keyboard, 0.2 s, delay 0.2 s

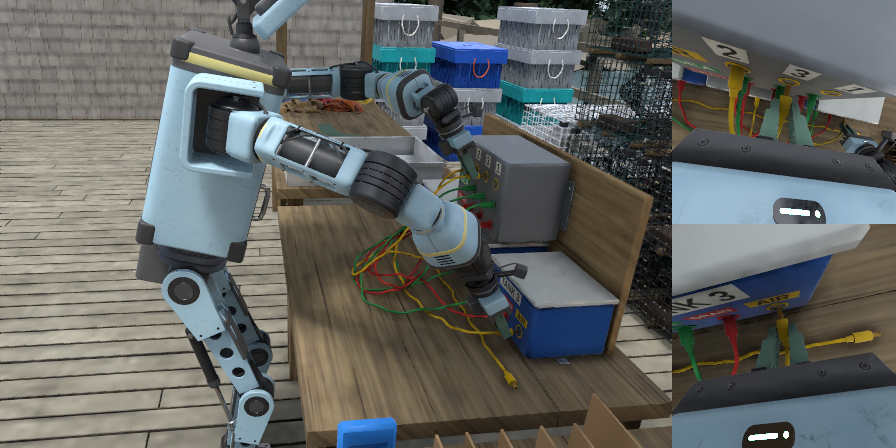R 394 685 1064, 48 88 6, 14 -1 -99, 14. L 366 424 1395, 49 87 -2, 15 -11 -98, 14. Base. Camera 738, 1 38 92, 100 -3 0

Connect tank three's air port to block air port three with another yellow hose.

R> d6 w1 x13 L> d6 w1 x14
